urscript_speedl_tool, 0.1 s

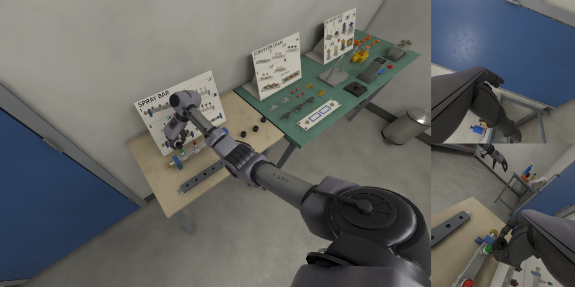R -170 669 446, 0 100 1, -75 1 -66, 13, tips 16 28 124, 22 67 125, 5 44 63, -12 43 56, -28 40 50. L -500 726 -164, -66 72 -18, 66 45 -61, 96, tips 15 12 123, 26 -105 124, 5 -106 125, -16 -106 122, -40 -102 103. Base. Head -53 56. Camera 1655, 0 83 56, 100 0 0

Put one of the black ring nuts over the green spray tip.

speedl(in_tool([0.022, -0.007, 0.026, 0.00, 0.00, 0.00]), a=5) # right
rq_move(255) # right
set_thumb([0.000, 0.000, 0.000]) # right
set_index([0.000, 0.000, 0.000]) # right
set_middle([0.000, 0.000, 0.000]) # right
set_ring([0.000, 0.000, 0.000]) # right
set_little([0.000, 0.000, 0.000]) # right
speedl(in_tool([0.000, 0.000, 0.000, 0.00, 0.00, 0.00]), a=5) # left
rq_move(0) # left
set_thumb([0.000, 0.000, 0.000]) # left
set_index([0.000, 0.000, 0.000]) # left
set_middle([0.000, 0.000, 0.000]) # left
set_ring([0.000, 0.000, 0.000]) # left
set_little([0.000, 0.000, 0.000]) # left
set_base([0.000, 0.000, 0.00])
set_head([0.00, 0.00])
